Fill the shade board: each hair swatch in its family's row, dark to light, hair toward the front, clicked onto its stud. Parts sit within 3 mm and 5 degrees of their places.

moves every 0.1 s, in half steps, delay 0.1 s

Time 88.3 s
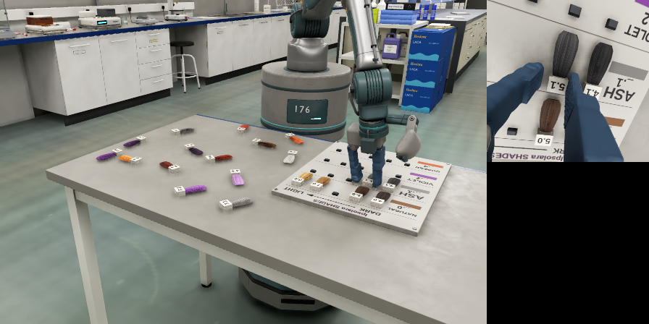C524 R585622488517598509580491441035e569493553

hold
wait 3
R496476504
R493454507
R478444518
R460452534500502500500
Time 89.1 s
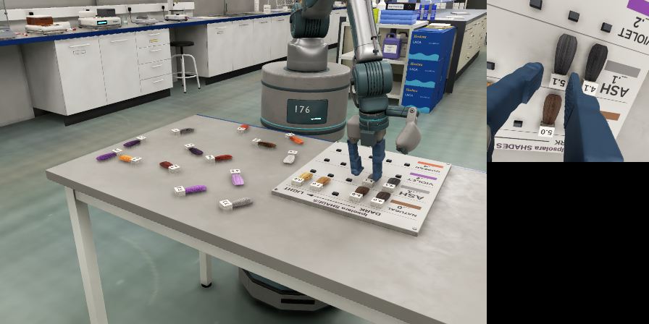C524 R583615490517598509580491441035e568487555

R436472549500506502500
R418490563498506502500
R411498570498506502500
R411498572498508502500
R413498573500508502500
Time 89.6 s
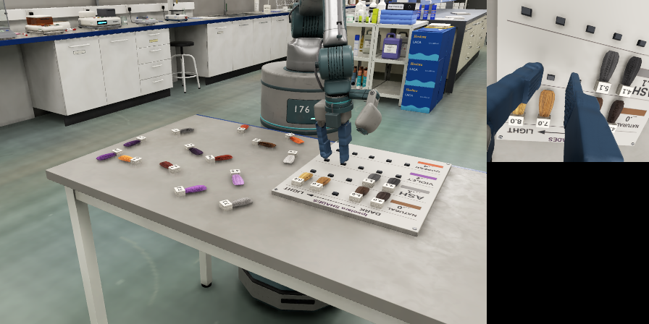C524 R559612508516599505576490435035e556474564

R411498570500506504500
R411498570500506504500
R413496571498506504500
R413498571498508504500
R411498570500508504500
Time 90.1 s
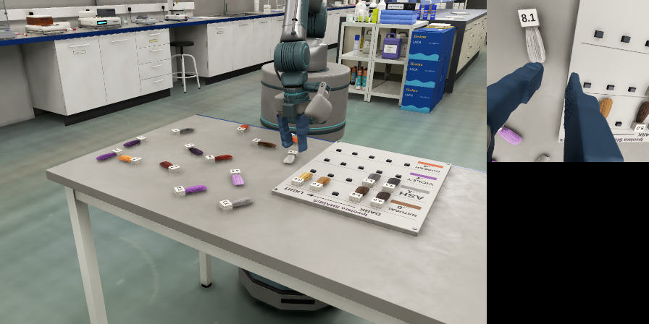C524 R538612525515599502572490431035e542466572

R411498572500506504500
R413498573500506504500
R413498571500508504500
R411496570500508504500
R411498570500506504500
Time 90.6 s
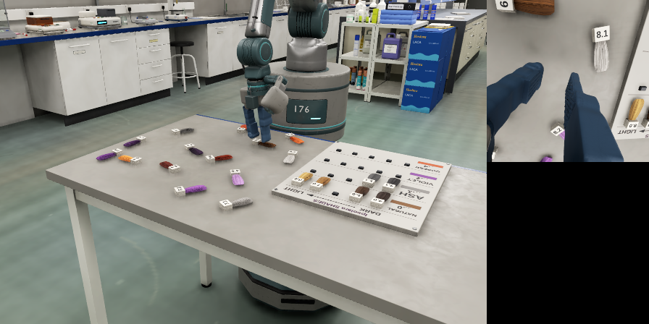C524 R514611544513599499567491426035e527462583

R413498571500506504500
R413498571500506504500
R411496570500508504500
R411498570499508506500
R411498570499506506500
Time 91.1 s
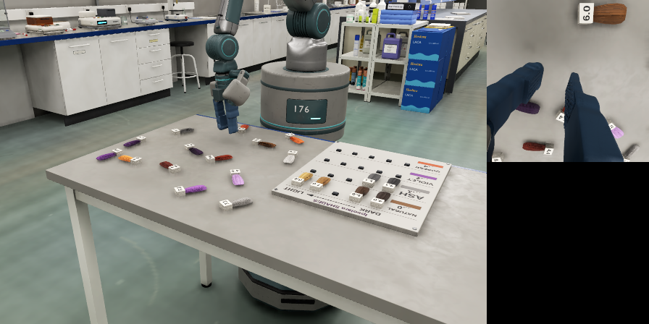C524 R487611565510599496562491422035e512461595

R413498571500506504500
R411496572500508504500
R411496572500508504500
R411496570500506504500
R411498570500506504500
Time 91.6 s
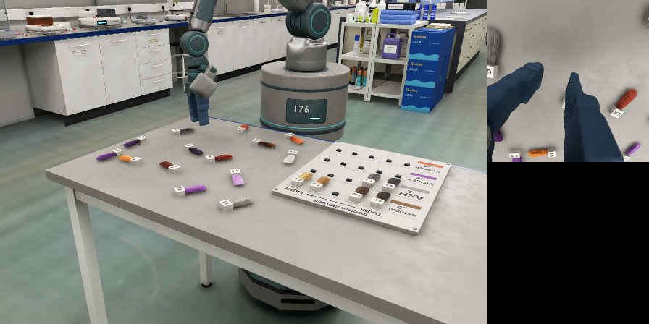C524 R465611583508600494557491419035e500463609

R413498571500506504500
R424498562500506504500
R438498549500506504500
R455510537502504504500
R471522525
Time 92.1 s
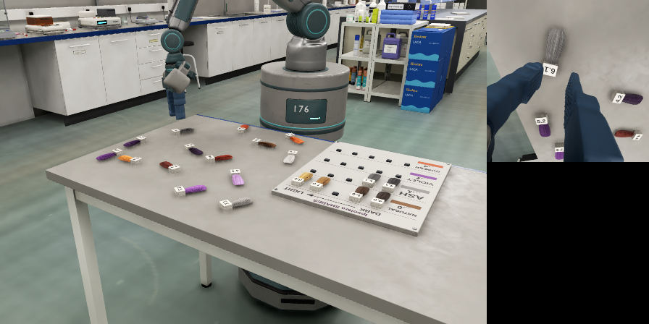C524 R447612598505600493553491416035e491467620

R484516512500502502500
hold
hold
hold
hold
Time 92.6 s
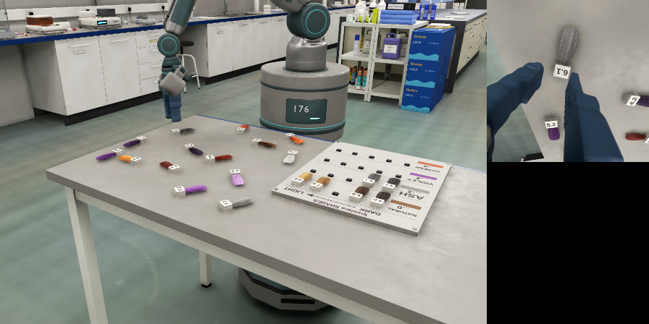C524 R445615599504600493552491415035e489469620

hold
hold
R504496500
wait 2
R504498502
hold
R504514498500498500500
R507542493500494500500
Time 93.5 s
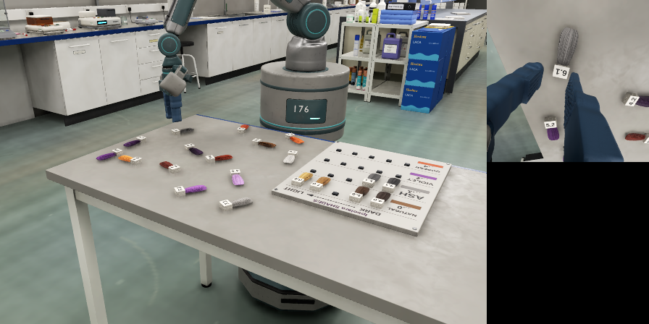C524 R445615599504600493553491415035e488469620

R507554491
R504542496498498500500
R504524500
R504512502
hold
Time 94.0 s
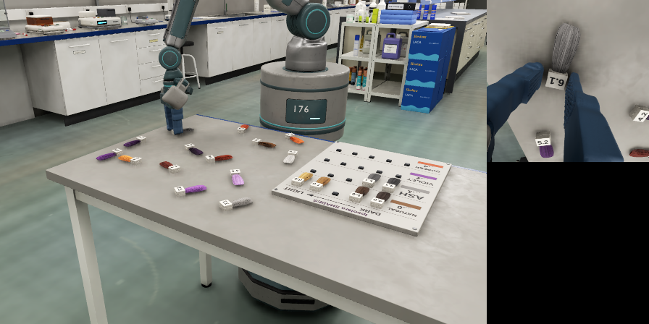C524 R446626597505600492555491417035e483477617

R502498502
R502498502
hold
hold
R502496502500500500465
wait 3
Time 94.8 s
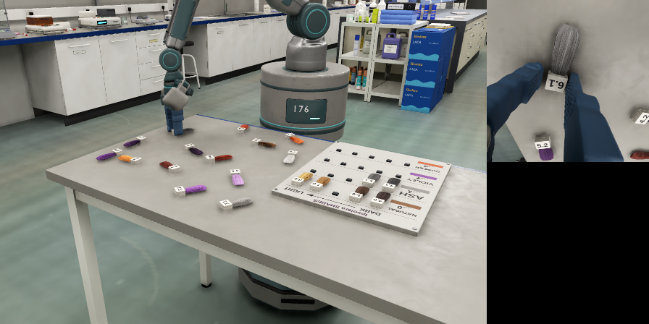C524 R446626597505600492555491417026e483477617

hold
hold
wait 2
R504478500
R506458499
R520448486500498500500
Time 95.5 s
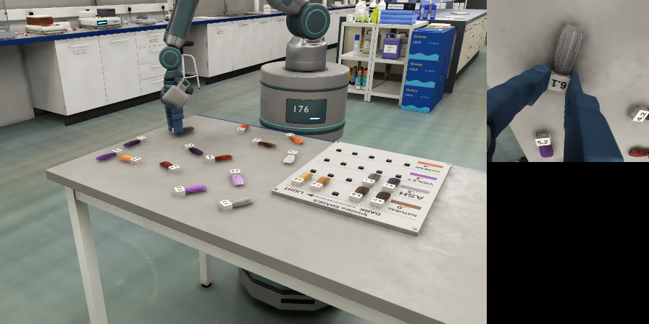C524 R446622597505600492555491417025e486473618

R537450472500496500500
R560460455500494500500
R575472440500494500500
R584484435500494498500
R584492435498492498500
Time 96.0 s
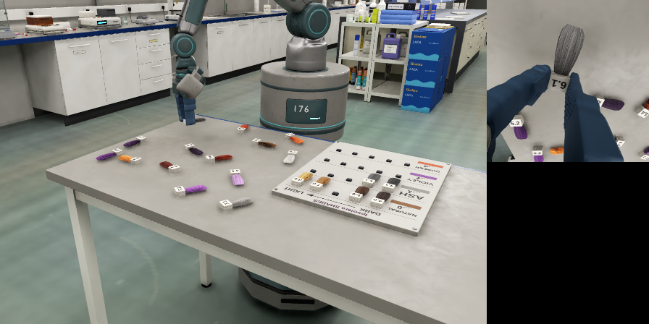C524 R463613584505600493559492420025e498464610

R582498435498492498500
R584498435498492498500
R584498435498492500500
R584496435498494500500
R584496435498494498500
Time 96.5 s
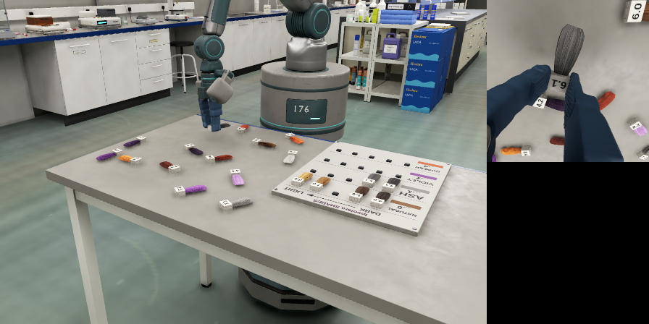C524 R485613566505600494564492424025e510462597

R582496435498492498500
R582498435498492498500
R584498435498492500500
R584496433498492500500
R584496433498494498500
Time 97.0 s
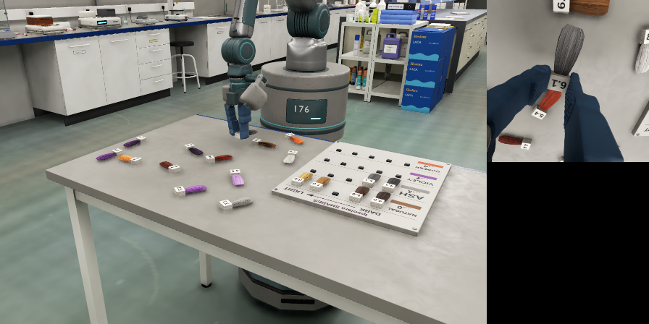C524 R507613548506600494570492429025e524462585

R582496435498494498500
R582496435498492498500
R584498435498492498500
R584498433498492500500
R584496435498494500500
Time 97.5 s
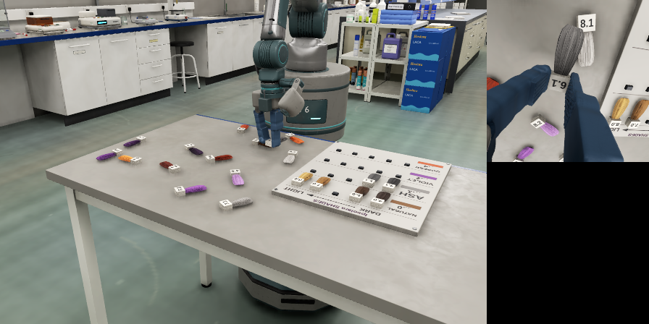C524 R529613530506600494574491434025e539464576

R584496435500494498500
R582498435500492498500
R582498435498492498500
R582496435498494498500
R582496437498494500500
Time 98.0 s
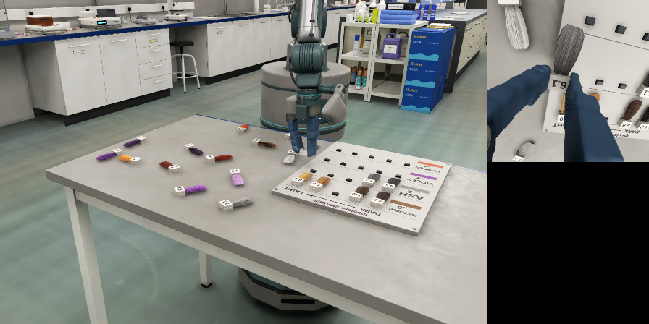C524 R554613510507600495579491439025e554469568

R582496435498492500500
R580498439498492498500
R568506447498494498500
R553518458498496498500
R533526474
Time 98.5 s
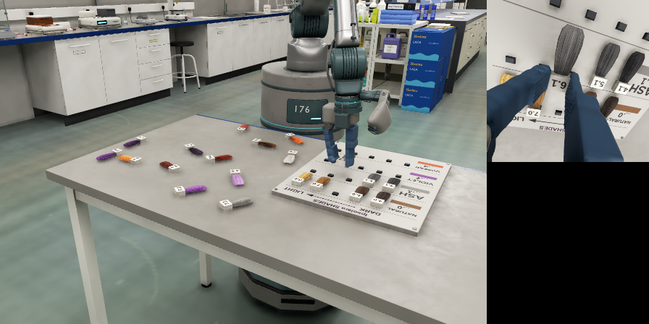C524 R571615496508600495582491443025e565478561

R516528488498498500500
R504516496
R500504500
hold
hold
hold
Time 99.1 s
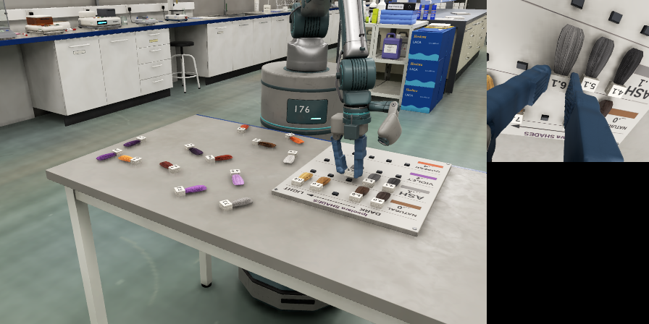C524 R574619494508600495582491444025e566481559

hold
R498498504
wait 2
R498496502
hold
R500498502
R500502504
R500508504500500498500
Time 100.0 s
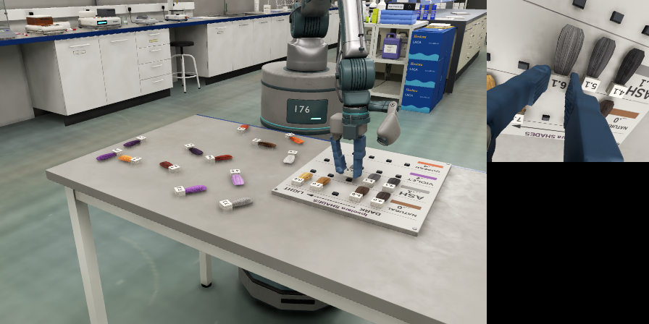C524 R573620494508600495582491444025e566482559

R500510504
R500508504
R500508504
R500508502
R498510500
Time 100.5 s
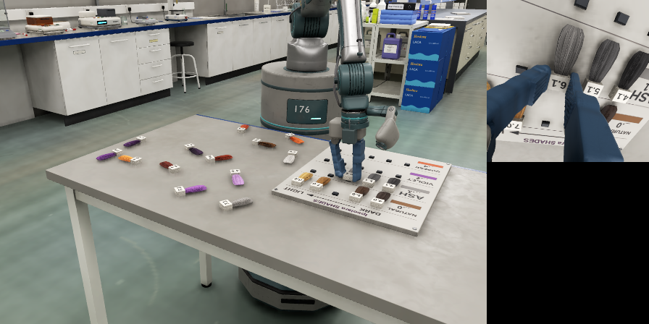C524 R573623494509599495582490444025e566484557

R498510502
R500510502
R500516502
R500520502
R498498500
